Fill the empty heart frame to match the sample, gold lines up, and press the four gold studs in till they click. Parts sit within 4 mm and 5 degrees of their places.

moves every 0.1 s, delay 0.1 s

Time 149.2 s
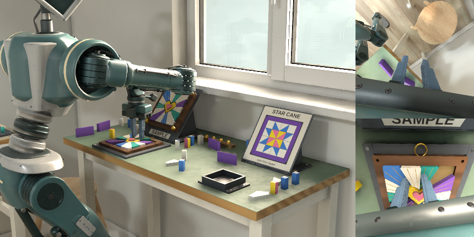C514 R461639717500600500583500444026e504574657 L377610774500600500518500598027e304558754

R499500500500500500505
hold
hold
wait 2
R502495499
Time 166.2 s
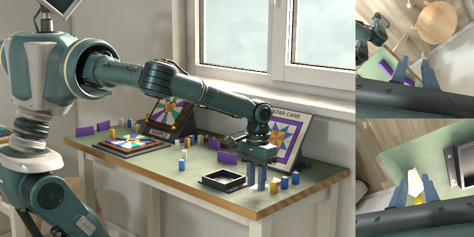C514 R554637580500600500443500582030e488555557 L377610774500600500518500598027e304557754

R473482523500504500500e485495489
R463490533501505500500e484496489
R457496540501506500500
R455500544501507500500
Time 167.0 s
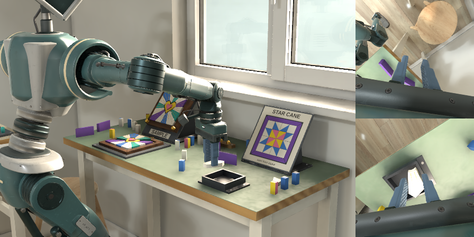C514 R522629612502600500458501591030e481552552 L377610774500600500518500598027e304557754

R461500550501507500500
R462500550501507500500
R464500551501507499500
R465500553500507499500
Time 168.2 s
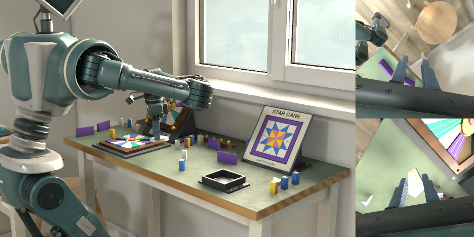C514 R479629683504600500488501599030e514577614 L377610774500600500518500598027e304557754

R479501555501506499500
R483507546501505499500
R488513534501504500500
R494515519
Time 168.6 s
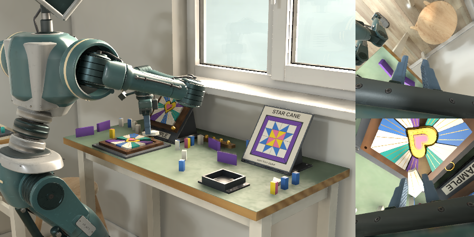C514 R471631705506600500497501600030e509581641 L377610774500600500518500598027e304557754

R498514508
R499508502
R500503500
hold
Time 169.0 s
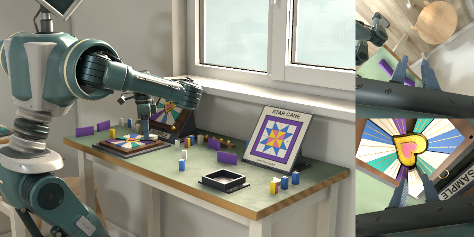C514 R470636708505600500498500600030e507584645 L377610774500600500518500598027e304557754

hold
R500500500
R500501501
R500502501
R500503500e500497502
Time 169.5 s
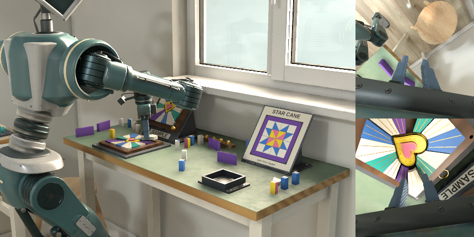C514 R470636708505600500498500600030e507584645 L377610774500600500518500598027e304557754

R500505500500500499500
R500505500
R498505500500500499500
hold
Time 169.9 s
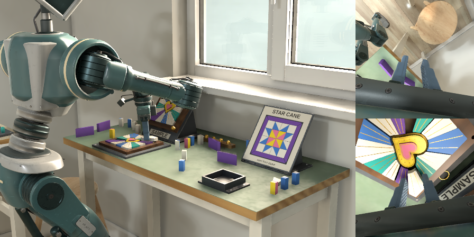C514 R470638708507600500498500600030e507583645 L377610774500600500518500598027e304557754

R497503499
R497503499500500501506
R497503500500500503500
R499503500500500505500
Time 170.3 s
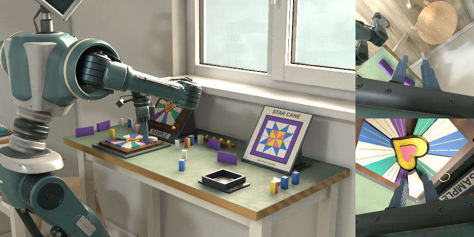C514 R469638708507600500497500600029e506584646 L377610774500600500518500598027e304557754

R500503499500500506506
R501503499500501506500
hold
R501504499499500501500
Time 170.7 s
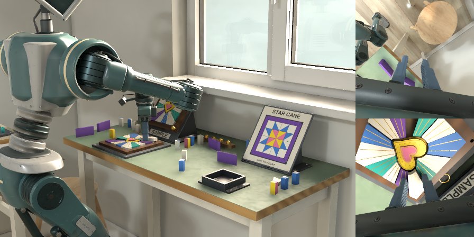C514 R469638709499600501498499600029e507584644 L377610774500600500518500598027e304557754

hold
hold
R500501499
R501499499
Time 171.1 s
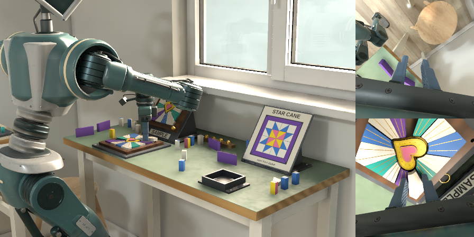C514 R469638708499600500498500600029e507584644 L377610774500600500518500598027e304557754

R502495499500500496500
R503492500501500493500
R502494501501500495500
R502498501500500498500
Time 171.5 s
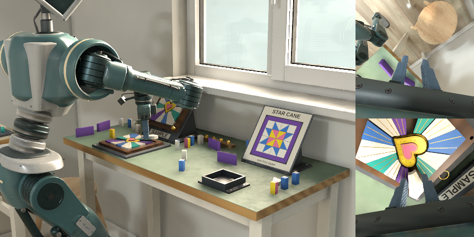C514 R470636708505600500498500600029e507583645 L377610774500600500518500598027e304557754

hold
R500500500
R500498500
R500493500
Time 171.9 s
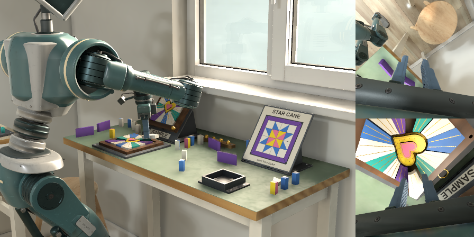C514 R470636708506600500498500600029e507583645 L377610774500600500518500598027e304557754

R500488500
R500484499
R501483497
R505489489
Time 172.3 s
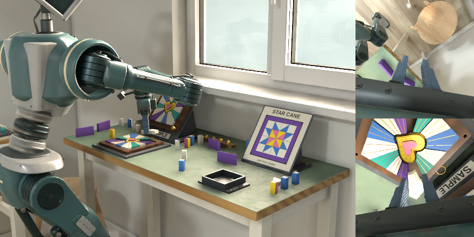C514 R470631708506600500498500600029e507581646 L377610774500600500518500598027e304557754

R509496478501500501500
R515500464503500502500
R520500452504500503500
R522502447504500503500
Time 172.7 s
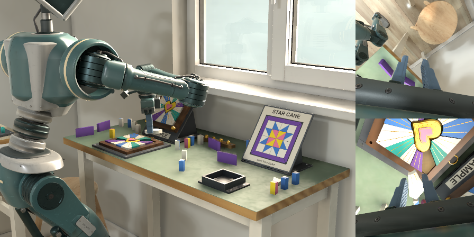C514 R475628696504600504498497600029e511579635 L377610774500600500518500598027e304557754

R521506448503500502500
R517515460502500501500
R512522473501500501500
R505522487
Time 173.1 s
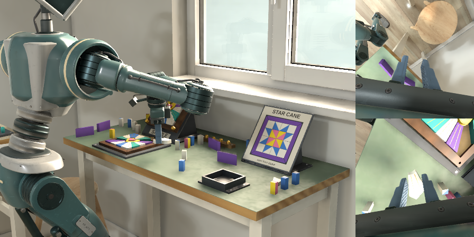C514 R483633677502600508498492600029e513578606 L377610774500600500518500598027e304557754

R502517496
R500509500
R500503500
hold
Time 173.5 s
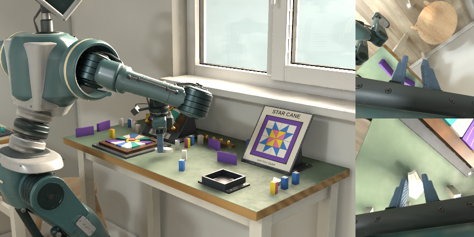C514 R484639674501600508498492600029e511580601 L377610774500600500518500598027e304557754

hold
R499506500501500500500
R498511501
R498511500
R499509500
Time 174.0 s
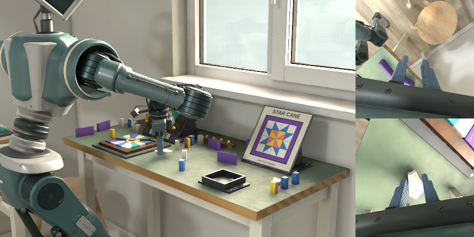C514 R483641675501600509498491600029e511581601 L377610774500600500518500598027e304557754

R500507500
R500504500501500500510
R500502500501500500508
hold
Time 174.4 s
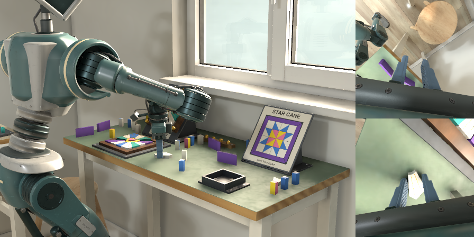C514 R483644675501600510498490600029e511582600 L377610774500600500518500598027e304557754

hold
hold
hold
R500495500
R500490499e502492502
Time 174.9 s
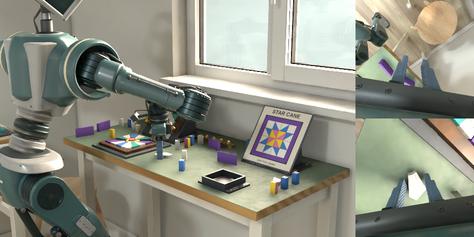C514 R483644675501600510498490599037e511582600 L377610774500600500518500598027e304557754

R500486499
R500484499
R501485498
R500488498
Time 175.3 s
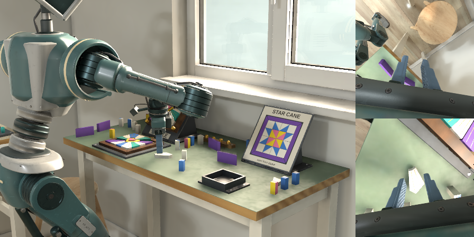C514 R483639674501599510498490599037e511579600 L377610774500600500518500598027e304557754

R500493499
hold
hold
R500500500
R500500500499500500500
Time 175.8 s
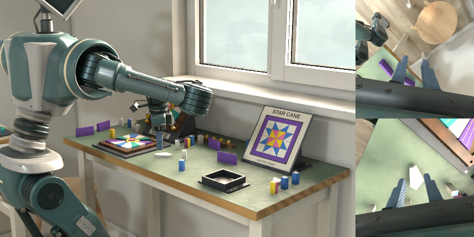C514 R483635674501599510498490599037e512577599 L377610774500600500518500598027e304557754

R501500501496500500500
R502501502494499501500
R502503502494498501500
R502506501495499500500
